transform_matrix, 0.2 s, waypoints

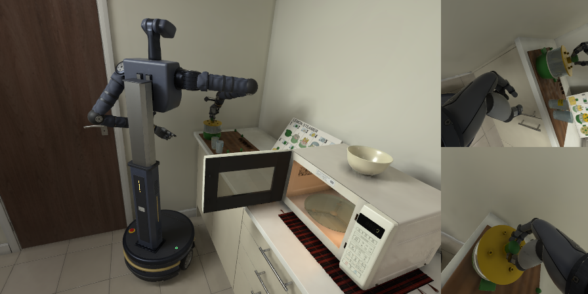R 454 -205 167, -1 0 -100, 75 66 -1, 22, tips 14 28 124, 24 64 125, 5 66 125, -10 42 56, -22 41 51. L 240 8 62, -1 -98 -18, -84 -9 53, 10, tips 15 -30 124, 15 -64 125, 6 -44 74, -10 -40 66, -22 -39 59. Base. Camera -1109 -837 701, 86 30 -41, 36 -93 6
right matrix: -0.658 0.753 -0.013 0.454 0.753 0.658 0.004 -0.205 0.011 -0.007 -1.000 0.167; gripper: 0.022; thumb: 0.014 0.028 0.124; index: 0.024 0.064 0.125; middle: 0.005 0.066 0.125; ring: -0.010 0.042 0.056; little: -0.022 0.041 0.051
left matrix: 0.539 -0.842 -0.014 0.240 -0.162 -0.088 -0.983 0.008 0.827 0.532 -0.184 0.062; gripper: 0.010; thumb: 0.015 -0.030 0.124; index: 0.015 -0.064 0.125; middle: 0.006 -0.044 0.074; ring: -0.010 -0.040 0.066; little: -0.022 -0.039 0.059
base: 0.000 0.000 0.000

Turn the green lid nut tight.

right matrix: -0.385 0.923 -0.005 0.454 0.923 0.385 -0.003 -0.206 -0.001 -0.006 -1.000 0.165; gripper: 0.007; thumb: 0.019 0.062 0.109; index: 0.021 0.046 0.119; middle: 0.005 0.048 0.117; ring: -0.010 0.042 0.057; little: -0.021 0.041 0.051
left matrix: 0.539 -0.842 -0.014 0.240 -0.162 -0.088 -0.983 0.008 0.827 0.532 -0.184 0.061; thumb: 0.015 -0.029 0.125; ring: -0.010 -0.040 0.065; little: -0.021 -0.038 0.059
